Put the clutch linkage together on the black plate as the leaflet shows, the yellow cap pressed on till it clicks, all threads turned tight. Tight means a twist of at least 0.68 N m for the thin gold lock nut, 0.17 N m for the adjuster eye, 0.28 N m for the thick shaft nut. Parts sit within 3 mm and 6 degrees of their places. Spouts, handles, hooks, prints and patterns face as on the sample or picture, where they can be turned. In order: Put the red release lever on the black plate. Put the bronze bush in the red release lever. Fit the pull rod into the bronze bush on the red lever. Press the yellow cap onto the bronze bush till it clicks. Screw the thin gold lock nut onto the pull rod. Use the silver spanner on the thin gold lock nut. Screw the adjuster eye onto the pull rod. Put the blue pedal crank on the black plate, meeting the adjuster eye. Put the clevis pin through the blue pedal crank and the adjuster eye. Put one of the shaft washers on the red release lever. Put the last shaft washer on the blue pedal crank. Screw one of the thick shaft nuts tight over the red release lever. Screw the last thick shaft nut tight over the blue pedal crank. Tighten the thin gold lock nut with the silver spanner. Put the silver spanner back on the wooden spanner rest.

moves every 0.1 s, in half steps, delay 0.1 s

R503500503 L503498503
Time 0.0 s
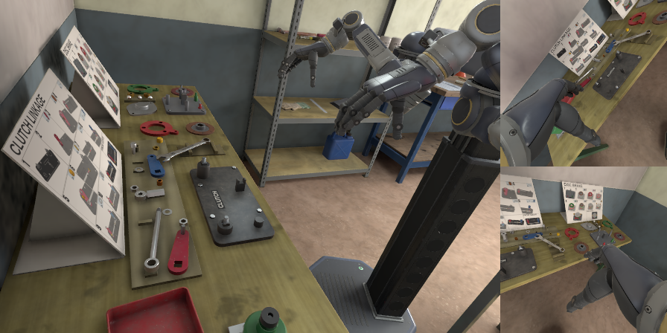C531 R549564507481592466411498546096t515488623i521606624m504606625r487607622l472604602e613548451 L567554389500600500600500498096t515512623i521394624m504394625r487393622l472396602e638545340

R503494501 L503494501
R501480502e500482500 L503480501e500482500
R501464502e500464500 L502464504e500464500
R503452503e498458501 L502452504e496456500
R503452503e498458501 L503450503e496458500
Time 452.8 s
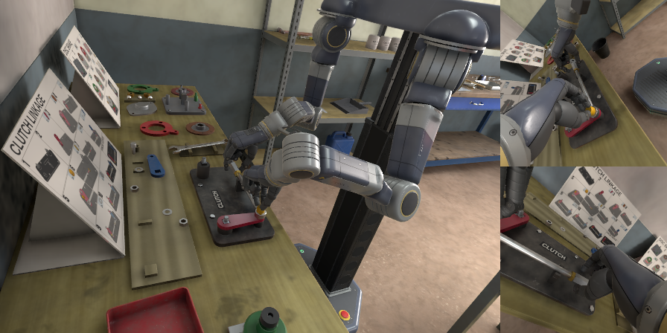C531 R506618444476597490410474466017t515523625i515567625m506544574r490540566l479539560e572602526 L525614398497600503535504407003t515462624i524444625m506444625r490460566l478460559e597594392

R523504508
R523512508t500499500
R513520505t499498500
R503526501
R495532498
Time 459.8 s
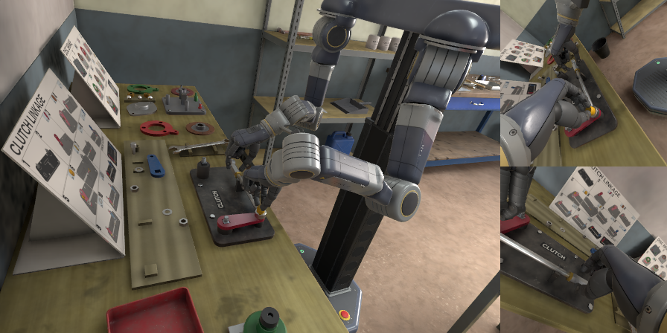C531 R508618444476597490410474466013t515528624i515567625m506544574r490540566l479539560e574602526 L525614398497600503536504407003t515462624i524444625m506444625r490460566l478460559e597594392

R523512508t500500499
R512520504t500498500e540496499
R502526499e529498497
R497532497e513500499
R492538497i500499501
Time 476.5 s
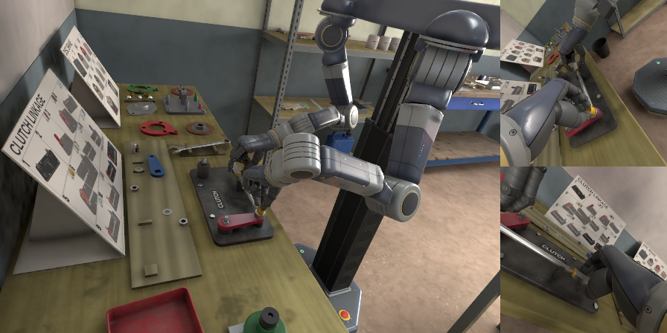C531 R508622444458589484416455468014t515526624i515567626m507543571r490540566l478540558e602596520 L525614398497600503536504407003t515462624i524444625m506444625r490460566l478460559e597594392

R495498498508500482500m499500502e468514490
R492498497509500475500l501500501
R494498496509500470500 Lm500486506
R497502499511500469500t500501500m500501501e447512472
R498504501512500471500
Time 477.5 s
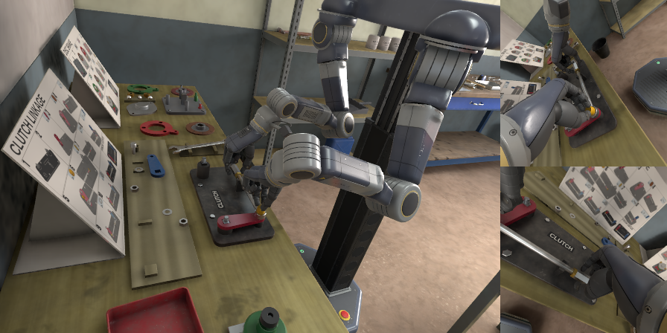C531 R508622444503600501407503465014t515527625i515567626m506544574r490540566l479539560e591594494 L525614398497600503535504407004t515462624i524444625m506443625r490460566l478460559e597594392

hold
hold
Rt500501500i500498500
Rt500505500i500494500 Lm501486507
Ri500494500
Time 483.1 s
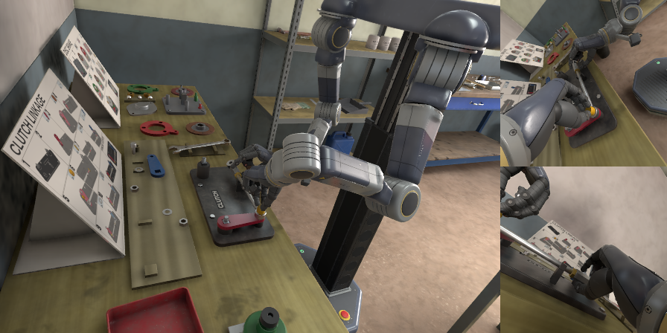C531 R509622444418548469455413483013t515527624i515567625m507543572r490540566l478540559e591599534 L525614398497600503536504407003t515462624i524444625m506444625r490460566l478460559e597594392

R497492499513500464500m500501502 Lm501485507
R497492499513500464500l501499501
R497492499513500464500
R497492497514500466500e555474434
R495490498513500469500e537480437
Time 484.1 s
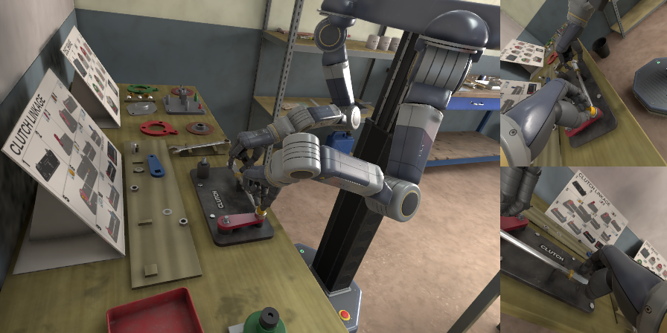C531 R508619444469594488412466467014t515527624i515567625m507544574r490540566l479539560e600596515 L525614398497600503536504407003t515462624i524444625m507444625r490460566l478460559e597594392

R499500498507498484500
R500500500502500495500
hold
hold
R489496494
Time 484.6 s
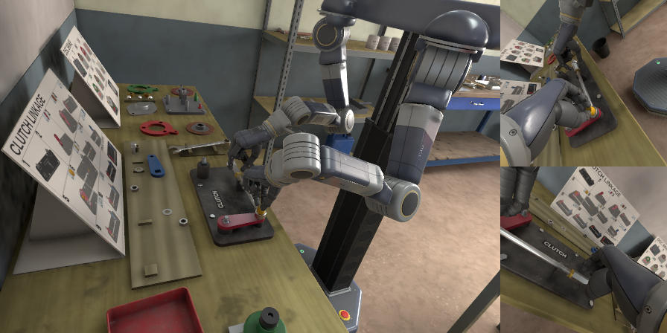C531 R509619444475597491410474466014t515527624i515567625m507544574r490540566l479539560e597598513 L525614398497600503536504407003t515462624i524444625m507444625r490460566l478460559e597594392

R479496491
R480506493
R485518495 Lm500485506
R488530496
R492532497t501508499
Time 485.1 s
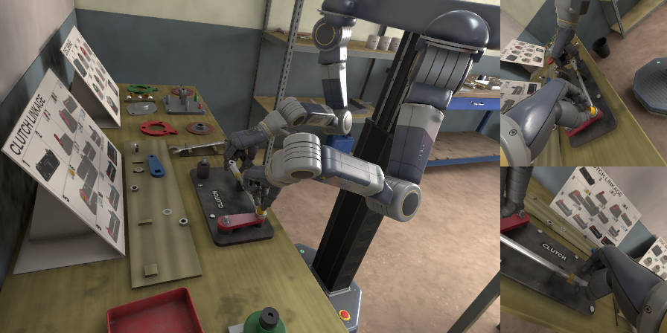C531 R505621443476597491410474466021t514520625i515567625m507544574r490540566l479539560e594598511 L525614398497600503536504407003t515462624i524444625m506444625r490460566l478460559e597594392

R503524501t501510499
R516514507t501509499 Lm501486507
R523508508t501507499
R525502507t500501500
R518492508t500497500 Lm501486507
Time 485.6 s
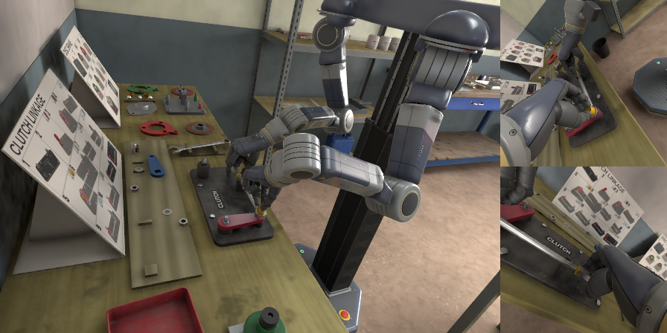C531 R509625444475596491410473466010t516531624i515567625m507544574r490540566l479539560e598597515 L525614398497600503536504407003t515462624i524444625m506444625r490460566l478460559e597594392

R513482505
R508474503
R504472500i500496499
R494478496i500494499e480506498 Lm501486507
R482486492
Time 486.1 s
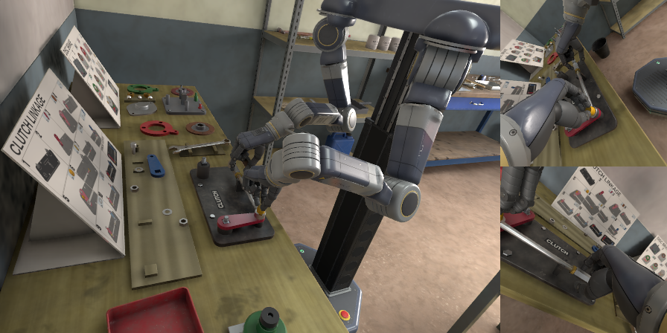C531 R511619445475596491410474466014t515527624i515567625m507544574r490540566l479539560e598597514 L525614398497600503536504407003t515462624i524444625m506444625r490460566l478460559e597594392

R475494491i500499500
R475500491
R480510493i500501500
R487520495
R490528497
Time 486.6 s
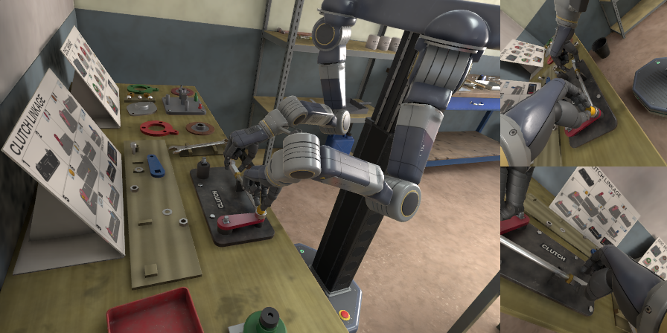C531 R506620443476597491410474466019t514521625i515566625m507544574r490540566l479539560e593599512 L525614398497600503536504407003t515462624i524444625m506444626r490460566l478460559e597594392

R491530499t501507500
R503526501t500509499e498504520
R515516505t500509499e505502524
R522508506
R525502509t500500501
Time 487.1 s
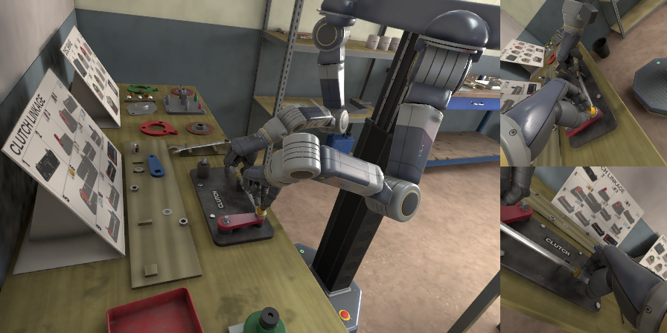C531 R508625444475596491410474466011t515530624i515566625m507544574r490540566l479539560e594599516 L525614398497600503536504407003t515462624i524444625m506444625r490460566l478460559e597594392

R521492509t500497500
R513482505
R507474501t500498500
R504472500i500495499
R494476496
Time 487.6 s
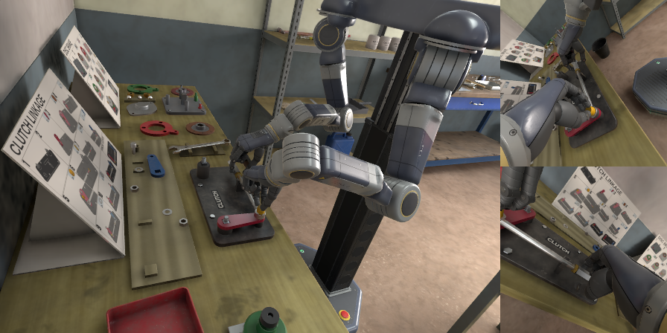C531 R511620445475596491410474466015t515527624i515570626m507544574r490540566l479539560e597598516 L525614398497600503536504407003t515462624i524444625m506444625r490460566l478460559e597594392

R482486492i500494499
R475494491i500498500
R475500491i500501500e471508492 Lm501485506
R480510493e478506498
R485520495
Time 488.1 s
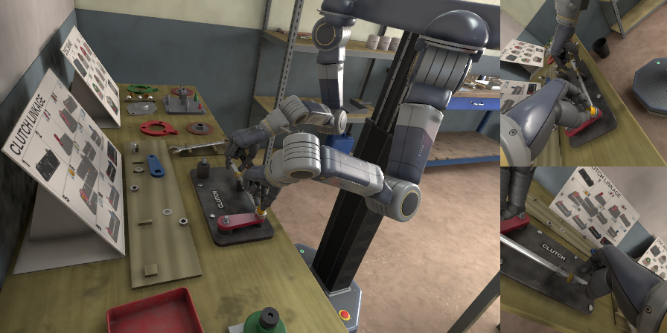C531 R506619443476597491410474466017t514524625i515566625m507544574r490540566l479539560e590600514 L525614398497600503536504407003t515462624i524444625m506444625r490460566l478460559e597594392

R488528498t501504499
R491530499t501507499 Lm501486506
R503524501t501509499
R515516505t501509499
R524508505t501507499e518496518
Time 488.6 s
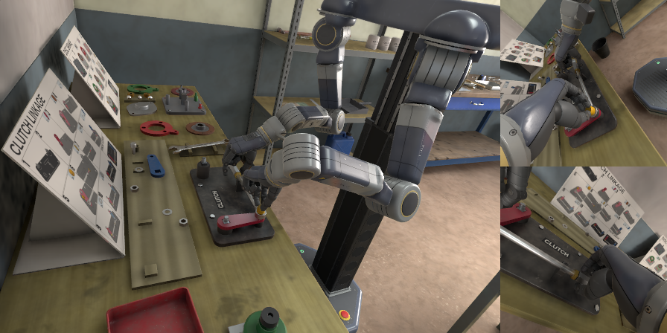C531 R506625443475596491410474466013t515528624i515567625m507544574r490540566l479539560e590600517 L525614398497600503536504407003t515462624i524444625m506444625r490460566l478460559e598594392

R525502509t500501500e523494514 Lm501486507
R519492509t499497500
R513482505
R508474503i500498500
R504472500
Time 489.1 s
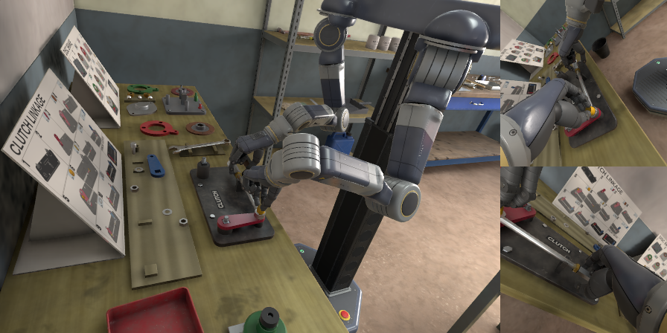C531 R511623445475596491410474466015t515527624i515571626m507544574r490540566l479539560e594599519 L525614398497600503536504407003t515462624i524444625m506444625r490460566l478460559e597594392

R494476496i501494499
R482486492i501494499
R475492491i500498500
R475500491i499501500e473506492
R480510493e481504497
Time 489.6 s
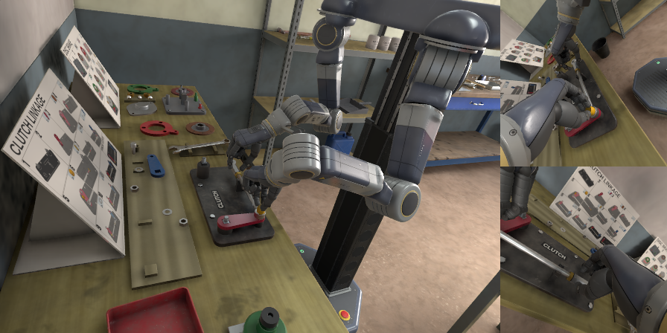C531 R506618443475597491410474466013t515526624i515566625m507544574r490540566l479539560e587601517 L525614398497600503536504407003t515462624i524444625m506444625r490460566l478460559e597594392

R487520495i500501500
R490530497t501503500
R491532499 Lm501487507
R501526502t502509500
R515516505t502508499e501500523
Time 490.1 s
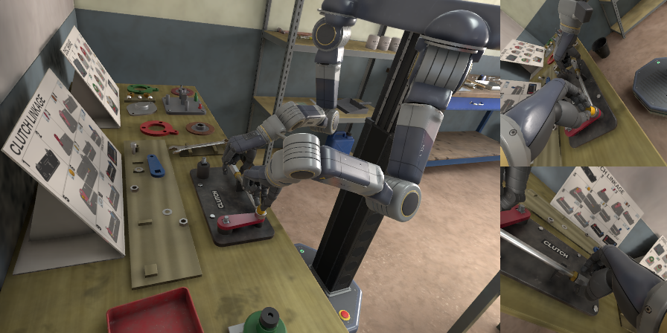C531 R505624443476597491410474466016t515525625i515567625m507544574r490540566l479539560e585601520 L525614398497600503536504407003t515462624i524444625m506444625r490460566l478460559e597594392

R524506505e522496512
R525500507t499500500e539492501
R520492507t499498500
R513482505
R508474503t500498500
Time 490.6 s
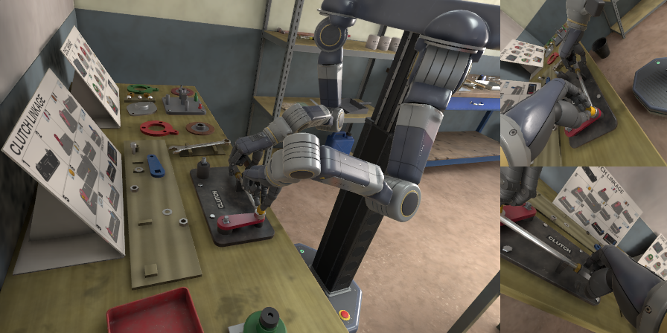C531 R511623445475596491410474466014t515528624i515570626m507544574r490540566l479539560e591600521 L525614398497600503536504407003t515462624i524444625m506444625r490460566l478460559e597594392

R503472501i500496499
R491476495i500494499
R484486493i500495499 Lm500485507
R488496496i500499500
hold
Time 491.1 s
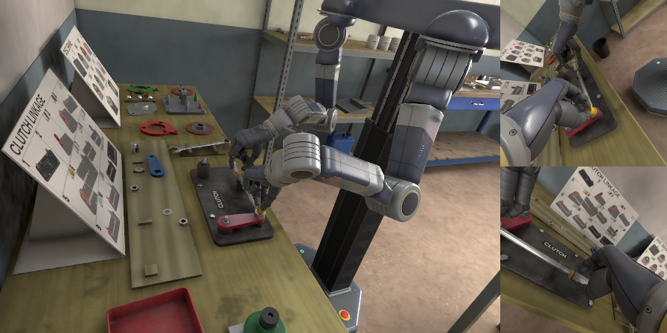C531 R509618444475596491410474466013t515527624i515566625m507544574r490540566l479539560e584602522 L525614398497600503535504407003t515462624i524444625m506444625r490460566l478460559e597594392

Ri500501500
hold
R497500499
R488500496 Lm501485506
R480502493
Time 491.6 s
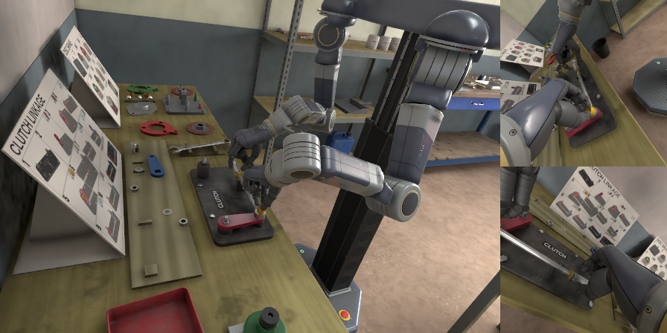C531 R508618444475596491410474466013t515527624i515566625m507544574r490540566l479539560e582602522 L525614398497600503536504407003t515462624i524444625m506444625r490460566l478460559e597594392

R481510495e491502493
R487520495
R490530497 Lm501485507
R492530497t501506500e485502517
R498518496498500501500t501508499e526496496
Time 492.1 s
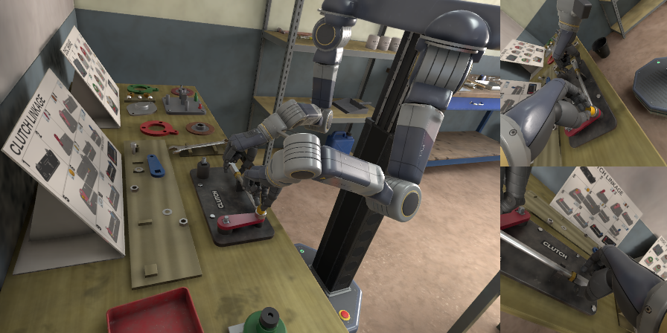C531 R505622443476597491410474466019t514522625i515566625m507544574r490540566l479539560e580602521 L525614398497600503536504407004t515462624i524444625m506444625r490460566l478460559e597594392

R515512505t501508499e571488477 Lm502486507
R526512511e574484485
R526506511t500502500
R519492509t500498500
R513482505502500499500
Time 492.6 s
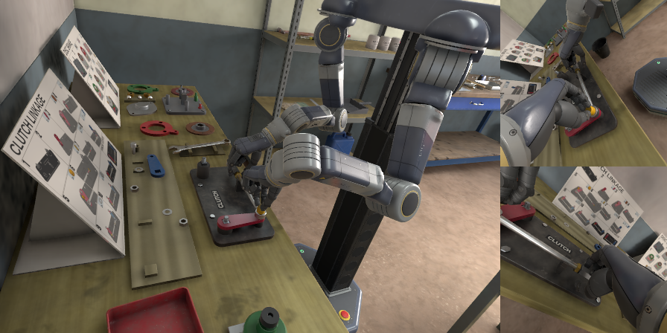C531 R510625445476596490410474466011t515529624i515568625m507544574r490540566l479539560e593599519 L525614398497600503536504407003t515462624i524444625m507444625r490460566l478460559e597594392

R508476503i500498500
R504472500i501495499 Lm501486506
R494474496i501493499
R484484492i501493499 Lm500486506
R475492491i500498500
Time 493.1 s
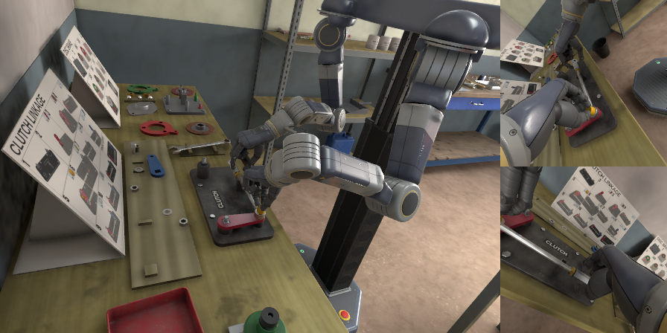C531 R509618445476597491410474466013t515527624i516566625m507544574r490540566l479539560e589600519 L525614398497600503536504407003t515462624i524444625m507444625r490460566l478460559e597594392

R475500491i500501500 Lm500486507
R480512493i499502500e480504498
R487520495e485504506
R490530497t500502500e489502511
R492532497t501505500
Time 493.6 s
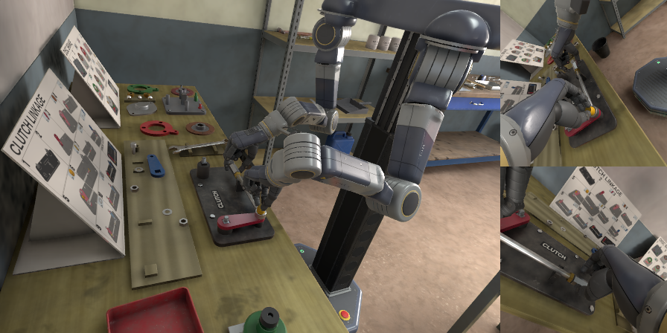C531 R506621443476597491410475466019t514521625i515567625m507544574r490540566l479539560e584601519 L525614398497600503536504407003t515462624i524444625m506444625r490460566l478460559e598594392

R503524501t501507500
R515516505t501507499e505500522
R522506506t500503500e530496509 Lm501486506
R523500510t499500500e549490497
R521492509t499498500e537492496
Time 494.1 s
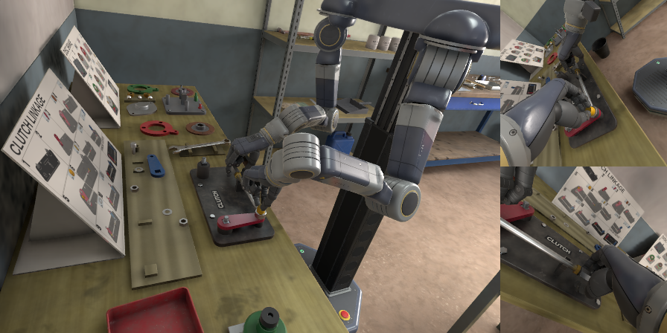C531 R509625445476597490410474466012t515528624i515567625m507544574r490540566l479539560e589600522 L525614398497600503536504407003t515462624i524444625m506444625r490460566l478460559e597594392

R515482505
R507474501t500499500 Lm501486507
R502472499i501494499
R493476494i501492499
R486486493
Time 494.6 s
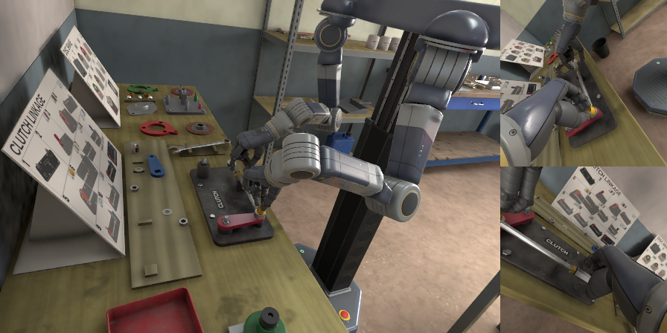C531 R510619445476597491410474466014t515527624i515567625m507544574r490540566l479539560e586601522 L525614398497600503536504407003t515462624i524444625m506444625r490460566l478460559e597594392

R486496497i500498500
Ri500501500
hold
hold
R500500500
Re507498497
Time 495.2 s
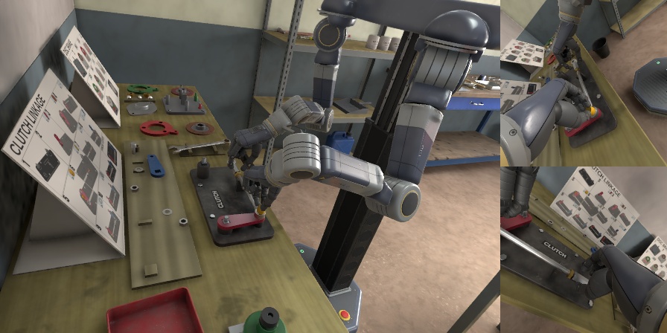C531 R509618445476597491410474466013t515527624i515566625m507544574r490540566l479539560e582602523 L525614398497600503536504407003t515462624i524444625m506444625r490460566l478460559e597594392

R490500496e511498485
R479500491e507498475
R479508491
R486520493
R490530497i500501500
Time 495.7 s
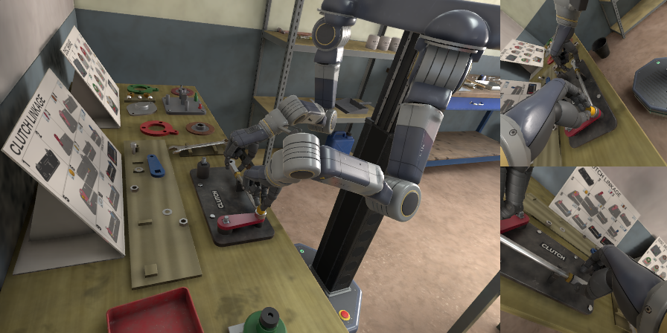C531 R506619443476597491410474466018t514522625i515566625m507544574r490540566l479539560e584601519 L525614398497600503536504407003t515462624i524444625m506444625r490460566l478460559e598594392

R493530499t502507499 Lm502485507
R504524500t502508499
R515514505t502508499e505500522
R522506506t501504499e533496506 Lm501485507
R525502509t500499500e552490496
